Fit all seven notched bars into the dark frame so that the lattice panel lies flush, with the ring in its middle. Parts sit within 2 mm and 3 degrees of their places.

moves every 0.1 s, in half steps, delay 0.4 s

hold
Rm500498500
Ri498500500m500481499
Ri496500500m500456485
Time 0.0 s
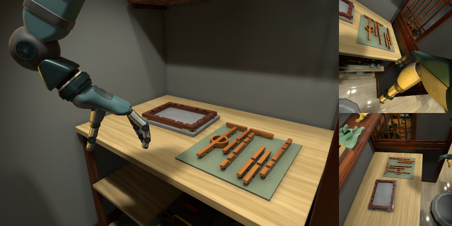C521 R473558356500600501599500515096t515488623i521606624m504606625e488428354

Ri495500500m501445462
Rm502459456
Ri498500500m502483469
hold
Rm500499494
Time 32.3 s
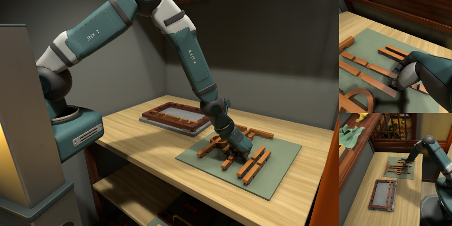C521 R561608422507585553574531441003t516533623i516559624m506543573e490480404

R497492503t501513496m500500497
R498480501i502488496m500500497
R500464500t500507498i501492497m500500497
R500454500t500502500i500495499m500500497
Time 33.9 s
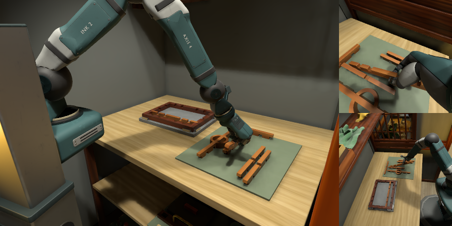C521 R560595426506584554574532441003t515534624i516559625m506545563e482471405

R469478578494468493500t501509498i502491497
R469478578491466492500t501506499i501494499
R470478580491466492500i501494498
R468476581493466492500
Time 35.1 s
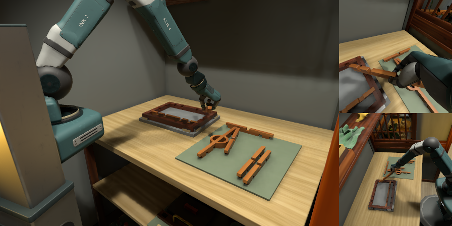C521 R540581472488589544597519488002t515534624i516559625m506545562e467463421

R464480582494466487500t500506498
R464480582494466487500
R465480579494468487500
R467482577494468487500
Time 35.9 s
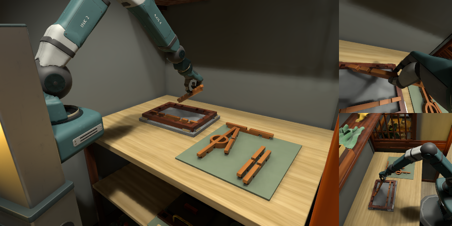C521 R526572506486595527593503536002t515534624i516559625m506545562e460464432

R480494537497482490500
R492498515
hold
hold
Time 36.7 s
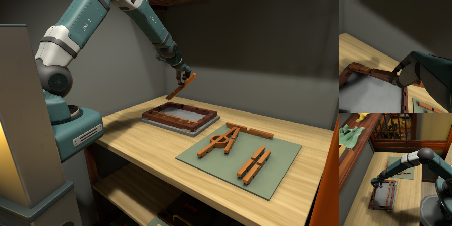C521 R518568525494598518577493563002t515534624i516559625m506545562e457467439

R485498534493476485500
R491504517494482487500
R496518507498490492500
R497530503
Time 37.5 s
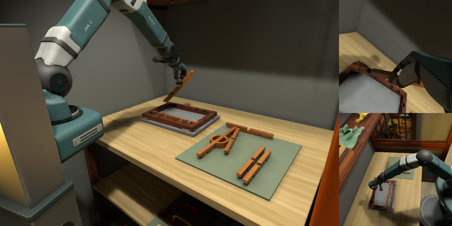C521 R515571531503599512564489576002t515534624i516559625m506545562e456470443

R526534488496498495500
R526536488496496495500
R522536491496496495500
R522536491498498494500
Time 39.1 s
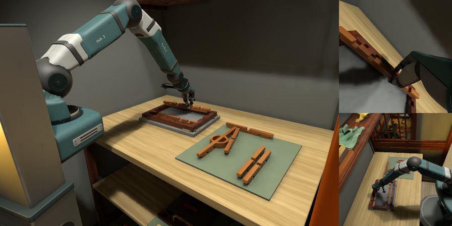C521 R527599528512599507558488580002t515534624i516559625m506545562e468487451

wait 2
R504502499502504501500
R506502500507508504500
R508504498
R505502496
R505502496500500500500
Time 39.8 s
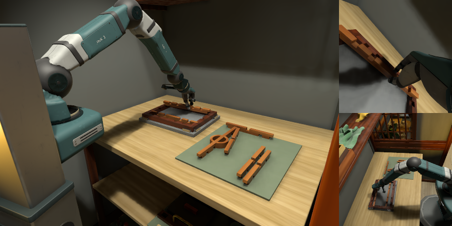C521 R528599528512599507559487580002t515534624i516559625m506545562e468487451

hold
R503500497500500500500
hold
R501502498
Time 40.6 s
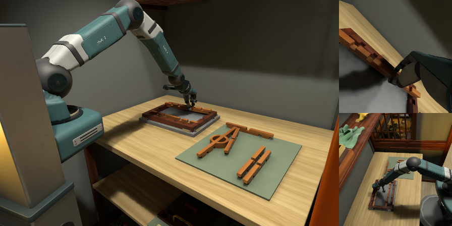C521 R529600527511599509562486578003t515534624i516559625m506545562e469488451

R491506492
R494506493
R496506493t501506498
R496506493t501508498i501491497
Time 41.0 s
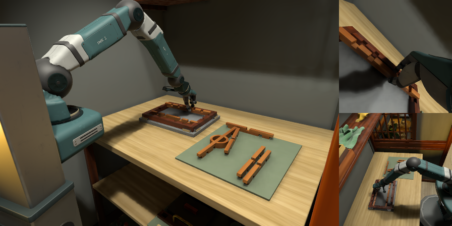C521 R528602526511599509562486577002t515535624i516559625m506545562e469488451

R496506495t501509497i501489496
R497502497t501508498i501491497
R497502497t501505498i501494498
R497504497
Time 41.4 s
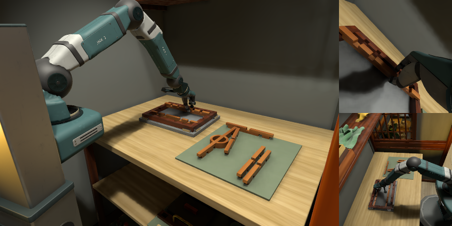C521 R527603525511599509562486577002t516535624i516560625m506545562e469488451

Rt501505499
R500504500
R502506501t501505499i501491497
Rt501508498i501489497
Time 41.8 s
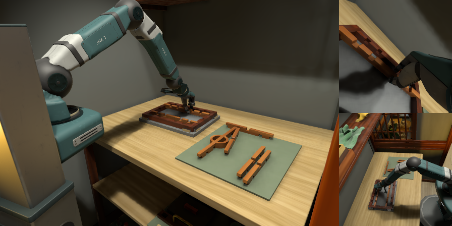C521 R526603524511599509562486578002t516535623i516560625m506545562e469488451

Rt501504499i501493498
hold
hold
Rt500503499i500497499
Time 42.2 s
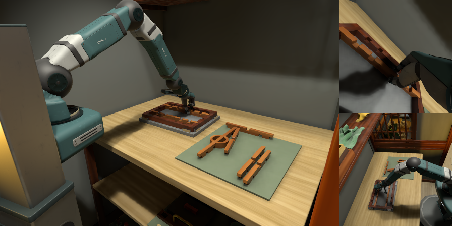C521 R526605524511599509562486578002t516535624i516560625m506545562e469488451

Rt500501500i499500500
Rt500498500i500502500
Rt500496500i500503500
Rt500497500
Rt500497500m500500501
Rm500499505
Rt500498500i500501500m500497506
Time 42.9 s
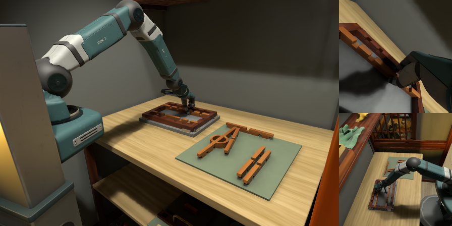C521 R526604524511599509562486578005t515533624i515561625m506545562e469489451

Rm500499507
Rm500500504
Rm500500503
Rm500500502
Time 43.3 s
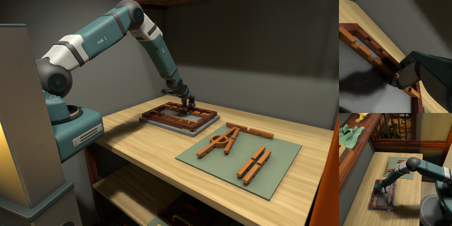C521 R526604524511599509562486578008t515530624i516564625m507544565e469489451

Rm500500502
R500498500m500500502
R501496502m500501502
R503488503
R506480505
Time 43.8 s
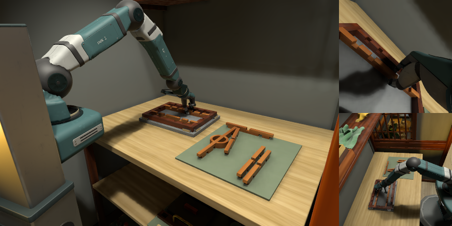C521 R526604524511599509562486578009t515529624i516564625m507542571e469489451

R509478510
R511484516
R511494516
R510502514
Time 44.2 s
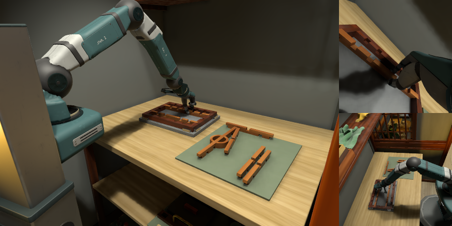C521 R527603524511599509562486578009t515529624i516564625m507543574e469488451

R507508508t501505499
R504514505t501506499
R504516505t501507499
Rt501509499
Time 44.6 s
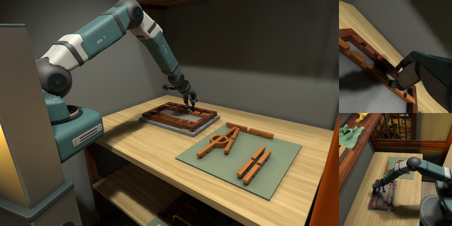C521 R529600527511599509562486578013t515526625i516564625m507543574e469488451

R503518503t501510499
R503516503t501511499
Rt501513498
R501514504t501513498
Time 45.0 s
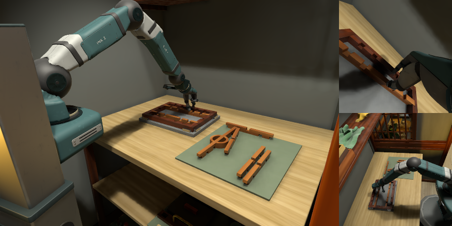C521 R529600528511599509562487578015t515523625i516564625m507543574e469489452

R501512502t501514497
Rt501515497
hold
Rt501515497
Rt501515497
Rt501516496
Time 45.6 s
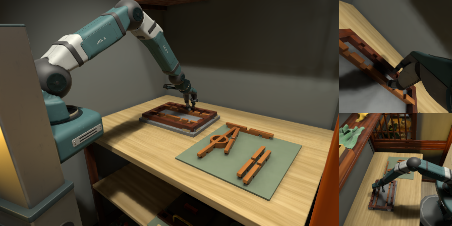C521 R529600527510599508562487578014t515525625i516564625m507543574e469488451

hold
R506500505502502499500t501516496
R508482500503506503500t501517496
R514470485504512507500
R523468466506522513500t500511497
R528482446508530519500t499492501i499501500
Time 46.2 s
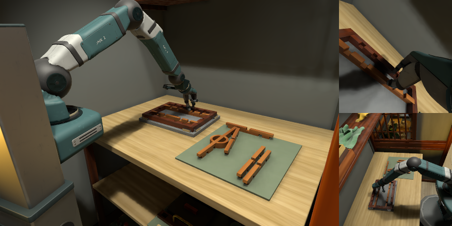C521 R529600527510599508562487577012t515527625i516564625m507543574e469488451

R533488436506534519500t499488503
R537492428506534519500t500489502
R538494424505534517500t500494501
R539498421505534517500
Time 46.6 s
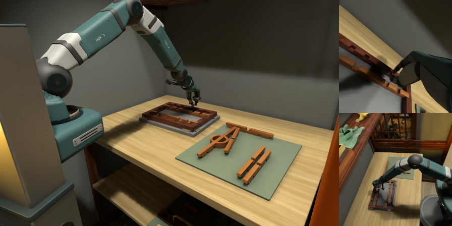C521 R532594522504599511572490569000t516541622i516564625m507543574e469484448

R539500420505534517500
R540502417505534515500
R542500416505534515500
R542502416505534515500
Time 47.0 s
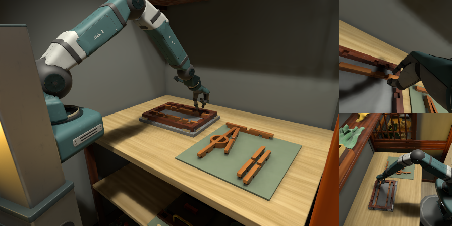C521 R539593507493598516588498548010t515529624i515565625m507543574e472480441

R540504417505536515500
R538506418505536515500
R538506418506534513500
R539506420506534513500t500499500i500501500
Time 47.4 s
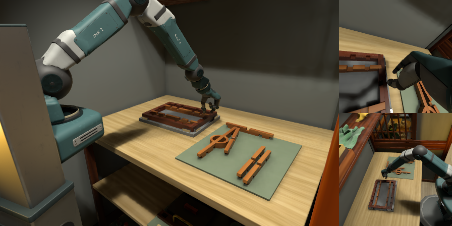C521 R548593489486596524597509521011t515528624i515565625m507543574e477478432

R539506420506536513500
R535508423506536513500
R534508425506536513500
R532510432506534513500
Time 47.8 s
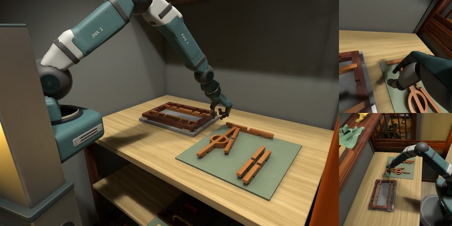C521 R556594472483593532598519496011t515528624i515565625m507543574e481478425

R528510439508534512500
R519510453507530510500
R512508469506524507500
R506506486504514505500
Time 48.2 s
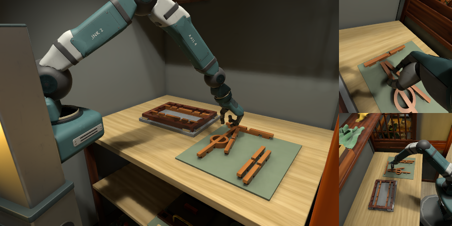C521 R562595459484590540592528474012t515528624i515566625m507543574e484479420

R504502493
R503500495500502500500
R499500498500502500500
hold
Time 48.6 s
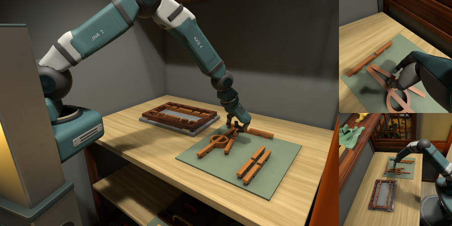C521 R566597451486587548583536457012t515528624i515566625m507543574e487481416

R500500500
hold
hold
hold
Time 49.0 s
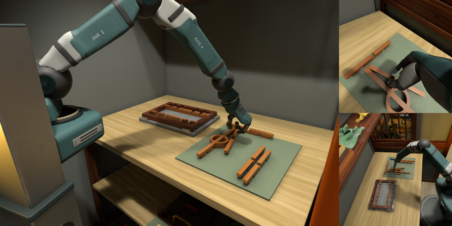C521 R566597450487587548582537456012t515528624i515566625m507543574e487481416

R500520500
R502540499
R502546499
R500538500
R500528500
R500518500
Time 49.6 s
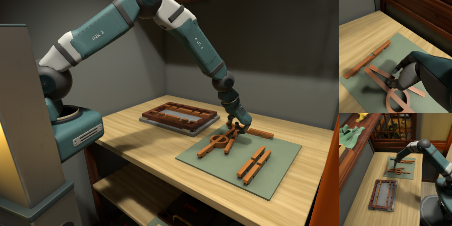C521 R566599450487587548582537457012t515528624i515566625m507543574e488482416

R498512499t500504499i500497499
Rt501510498i501493498m500500497
R494508502t501512497i501491498
Rt501513496i501490497m500500497
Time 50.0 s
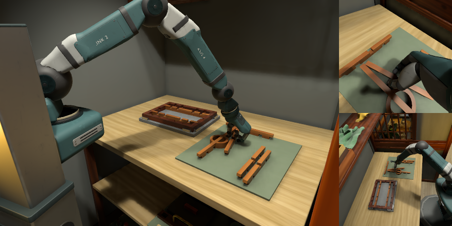C521 R567607450487587548582537457011t515528624i515565625m507543574e491487417

R497500503m500500497
R497492503t501512497i502490497m500500497
R498478501m500500497
R500462500t500506499i501493498m500500497
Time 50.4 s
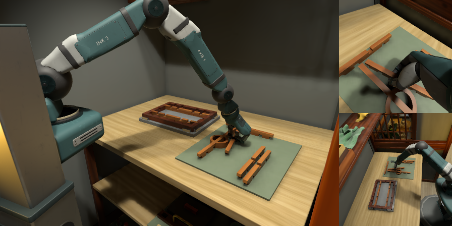C521 R567608450487587548582537456003t516533623i516559623m507544571e492488417

R500454500t500501500i500497499m500500497
R500452500m500500497
R500464500t500503499i500495499m500500497
R500482500m500501498
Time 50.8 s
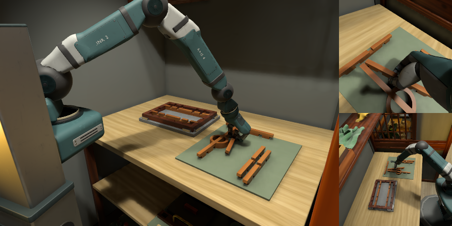C521 R566606450487587548582537457001t516535623i516559624m507544568e491486417

R501496502
Rt501505499
hold
R491494511501500502500
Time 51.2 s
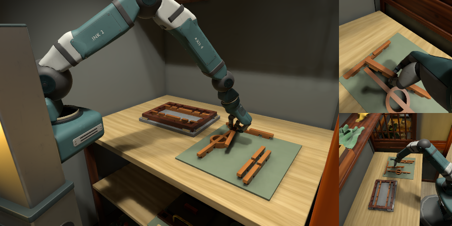C521 R566597450487587548582537456003t515533623i516559624m507544564e487480416

R478484530502500506500i501495499
R461480551503500510500
R446480570503502511500
R437482583503502511500
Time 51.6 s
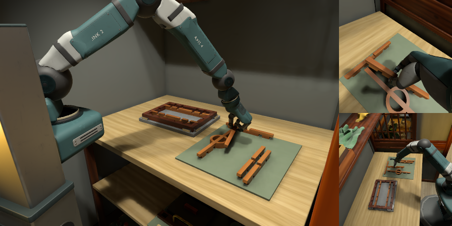C521 R566597450487587548582537457003t515534624i516559624m507545563e487480416

R435486588503500511500
R435488588502500512500t500505499i501494498
R433490589502502514500t500507498i501492497
R433492591502502512500t501506499i501493498
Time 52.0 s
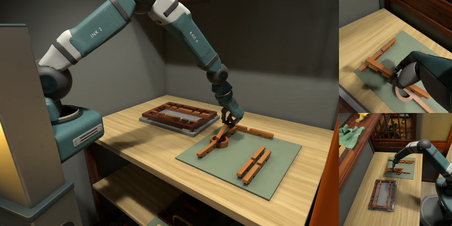C521 R557592463481584550579543457003t515534624i516559625m507545563e481476422

R433492591501502510500
R433494591499502511500t501505499i501494498
R433494589499500511500t501506499i501493498
R431496590499500511500
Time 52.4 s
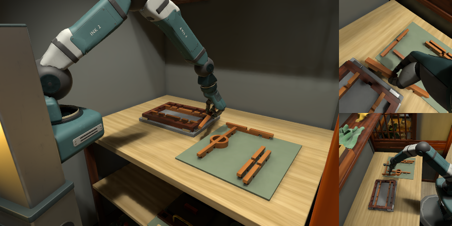C521 R544590479475582552575550457003t515534624i516559625m507545563e477475428

R431498590497502511500t500505498i500494498
R433500591497502509500t501507498i501492498
R433500591497502509500t501509497i501491497
R433504589497502509500t501510497i502489496
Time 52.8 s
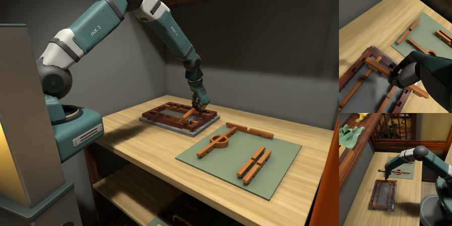C521 R528589500469580552570556456003t515534624i516559625m507545563e470476439

R433506589494502508500t501512496i502488495
R440512579494502508500t501514496i502486495
R455520559493502506500t502515495i503486494
R473526535495502504500
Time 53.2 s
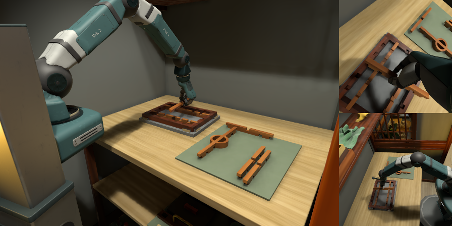C521 R516589517464579550565560453003t515534624i516558625m507545563e466479447

R488532516t502514495
R497532503t502511496i501488495
R500526500t501506499i500493498m500501499
R499518498t501504499i500495498
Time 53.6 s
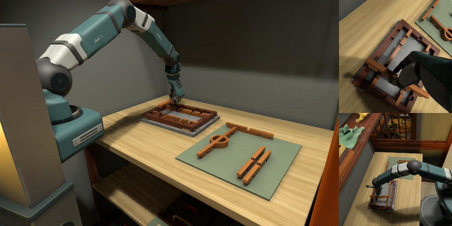C521 R502592534460579547561561449002t515534624i517558625m507545563e462489458

R500508500t501505499
R498504501
R498504501500500500500
hold
